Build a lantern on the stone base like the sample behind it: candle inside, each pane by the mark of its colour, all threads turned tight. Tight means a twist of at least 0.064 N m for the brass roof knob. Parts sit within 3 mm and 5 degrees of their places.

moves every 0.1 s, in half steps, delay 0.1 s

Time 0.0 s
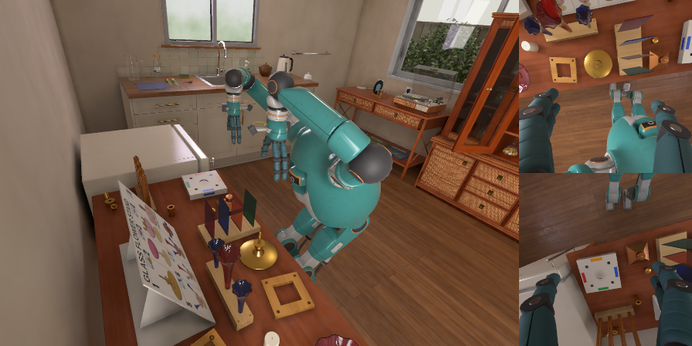C530 R480613528500600501530500405126t500425646i512574647m488574647e490569600 L517597434500600500470500595126t500575645i512426647m488426647e569567388

hold
R502492499e488512497 L501492502e486508495
R503476500e470526493 L503476500498500501500e467516490
R501460502498500501500e462526486 L502460499e466502491
R500452500e467516483 L502454499e486476498
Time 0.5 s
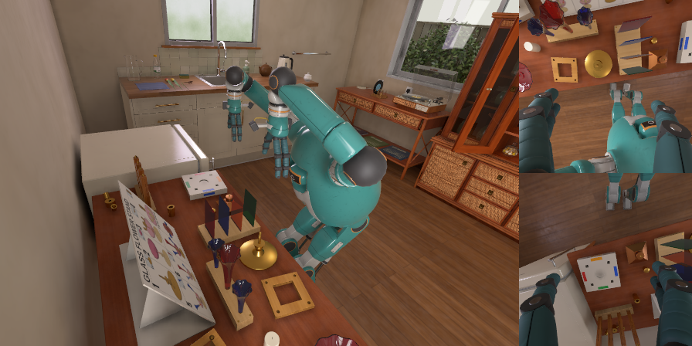C530 R481609528500600500530500405126t500425646i512574647m488574647e487572599 L518593434499600499470501595126t500575645i512426647m488426647e566569387

R500456500e474510479 L501456502e501460502
R500472500e479518479 L498470501e502468503
R497494500502500499500e482524483 L494492499502500499500
hold
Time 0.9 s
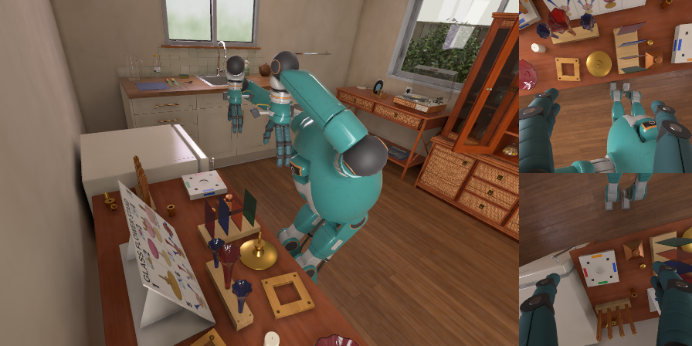C530 R481601529499600500530500405126t500425646i512574647m488574647e482575595 L518585434500600499470501595126t500575645i512426647m488426647e565562388

R497500500 L499502498
R500498500500500500500
hold
R501500502 L500498497t500497500i500503500m500503500
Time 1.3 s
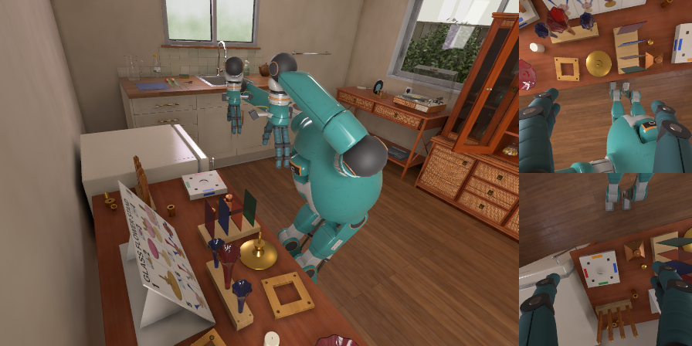C530 R480601528500600501530501405126t500425646i512574647m488574647e481577594 L517586434500600500470500595126t500575645i512426647m488426647e565562387

R500500520e513492523 L500508480500496500500t500488500i500512500m500512500
R501500544e523494547 L500520457500492500500t500488500i500512500m500512500e534508485
R502498579e537500575 L503536428500488500500t500489500i500511500m500511500e552518476
R504498605e555504596 L504544406500482500500t500493500i500511500m500511500e563530470
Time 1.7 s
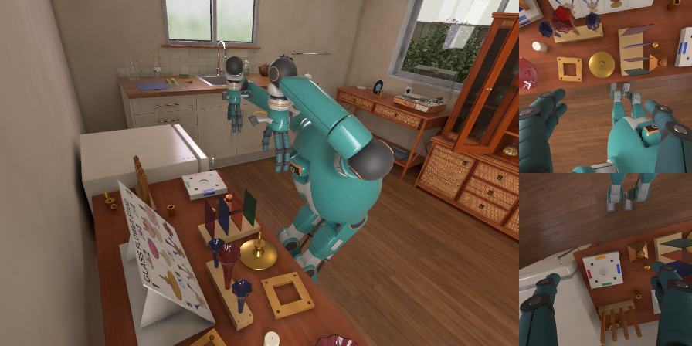C530 R480602535500600500530500405126t500425646i512574647m488574647e483577599 L517589427500600500466500594109t500564646i512437647m488437647e568563386

R505500622e575504609 L503554392500478500500t500494500i500511500m500511500e562536473
R502500629e592502608 L503554388500478500500t500495500i500511500m500511500
R502498632e607492597 L504554386498478501500t500494500i500511500m500511500
R503500630 L504556386497478500500t500493500i500511500m500511500
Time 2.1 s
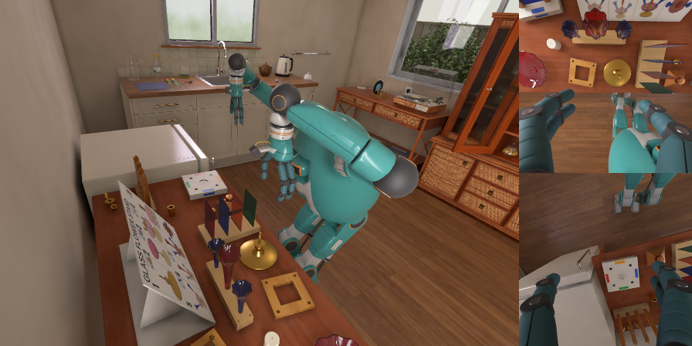C530 R481602561500600500530500405126t500425646i512574647m488574647e498577621 L518600404500600501452500588090t500557646i512450647m488450647e581570380

R503500620 L504556386498478501500t500492500i500511500m500511500
R502500609 L503556385500478500500t500491500i500511500m500511500
R501498584 L501556386500478500500t500491500i500505500m500505500
R499498558 L501556386498478501500t500491500i500505500m500505500
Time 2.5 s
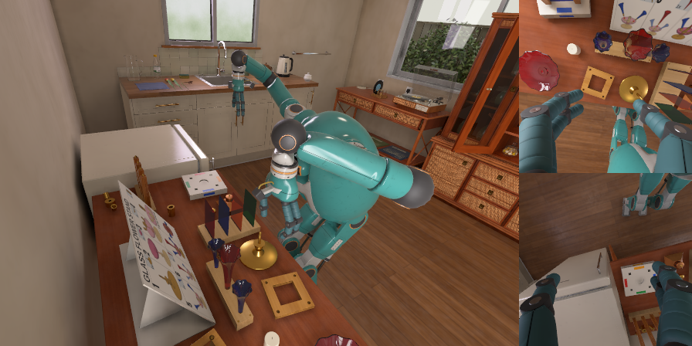C530 R482602586501600500530499405126t500425646i512574647m488574647e523574637 L519612379501600501438500579068t500548646i512462647m488462647e590575378

R500500530 L503556388498478501500t500492500i500504500m500504500
L502560390498478501500t500490500
L501574402498478501500t500494499i500506499m500506499
L499590416498478501500t500498500i500501500m500501500
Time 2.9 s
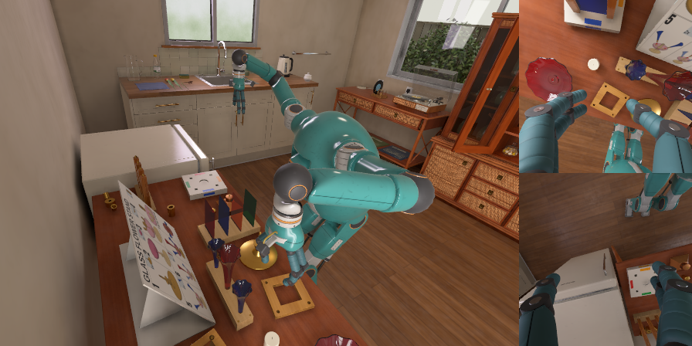C530 R482601592501600500530500405126t500425646i512574647m488574647e531573639 L520625355500600500426500567054t500537646i512466647m488466647e591578377

R498500501 L498606441497478500500t500498500
L497616467497478500500m500499500
R500500500 L496618488498478501500
L498610497498480501500
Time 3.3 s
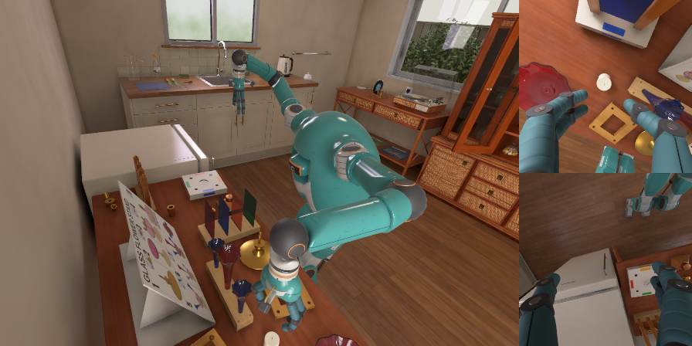C530 R482601592501600500530500405126t500425646i512574647m488574647e530573639 L521649344501600500416501555050t500535646i512467647m488467647e588583376

L498586501500486500500
L498560501500492500500
L500532500
L501512502500498500500
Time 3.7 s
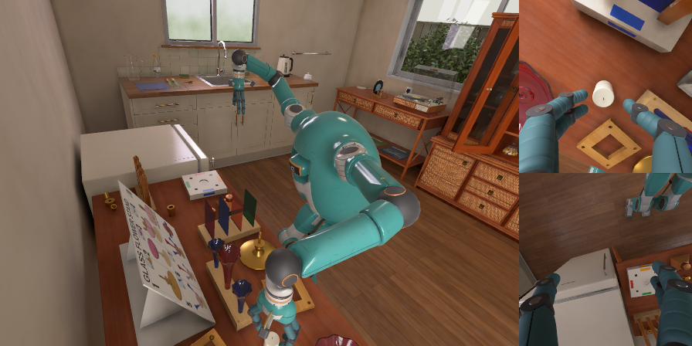C530 R482601592501600500530500405126t500425646i512574647m488574647e530573639 L521666344501600500412501547050t500534646i512467647m488467647e586587375

hold
hold
L501506502498500501500
L504516502500502503500
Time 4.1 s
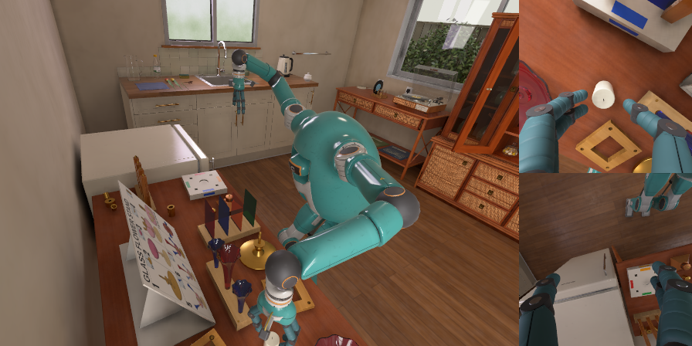C530 R482601592501600500530500405126t500425646i512574647m488574647e530573639 L521667345501600499411501546050t500534646i512467647m488467647e586587375

L503528500498502501500e498498501
L502534499
L497530500
L500524500
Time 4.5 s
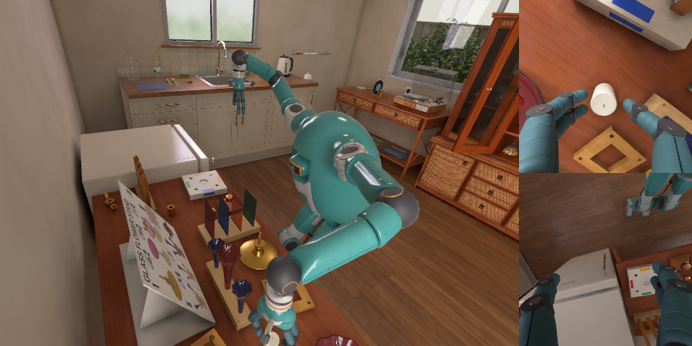C530 R482601592501600500530500405126t500425646i512574647m488574647e530573639 L521672345500600499412501547050t500534646i512467647m488467647e585588375

hold
L500502500
L500500500
hold
Lt500495500i500505500m500504500
Lt500494500m500505500
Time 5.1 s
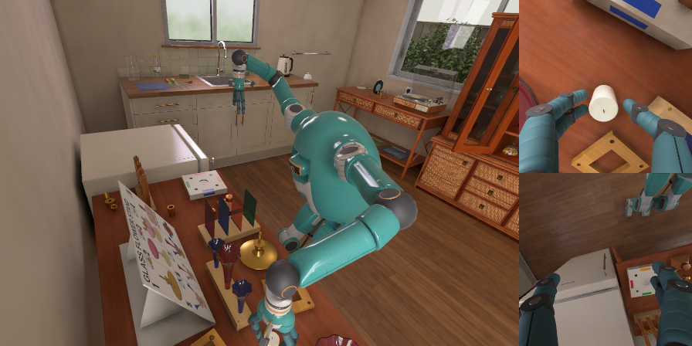C530 R482601592501600500530500405126t500425646i512574647m488574647e530573639 L521674345500600499412501547050t500534646i512467647m488467647e585589375

Li500506500m500505500
Lt500494500i500506500m500505500
Lt500494500i500506500m500505500
Lt500494500i500506500m500505500
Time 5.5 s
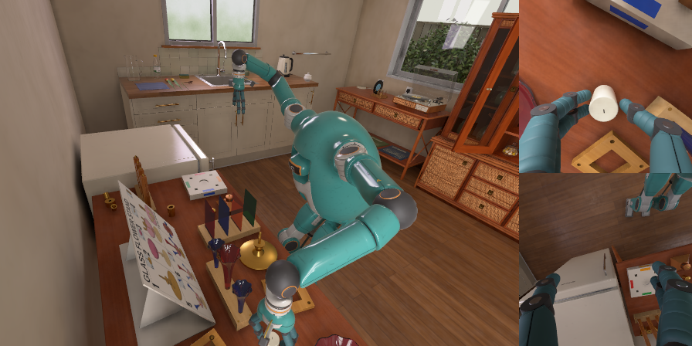C530 R482601592501600500530500405126t500425646i512574647m488574647e530573639 L521674345500600499412501547038t500528646i512473647m488472647e585589375

Lt500494500i500506500m500505500
Lt500497499i500502499m500501500
Lt500494498i500504499m500503499
Lt500491496i500506497m500506498
L500498500t500490497i500508498m500507498
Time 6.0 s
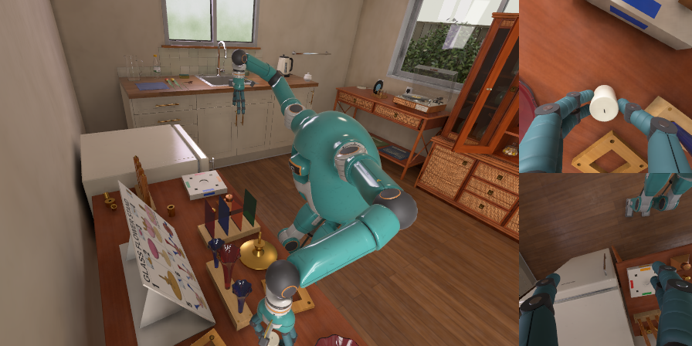C530 R482601592501600500530500405126t500425646i512574647m488574647e530573639 L521674345500600499412501547032t500524646i512476647m488475647e585589375

L500484500t500490497i500509498m500508498
L500466500
L501442502
L502420506
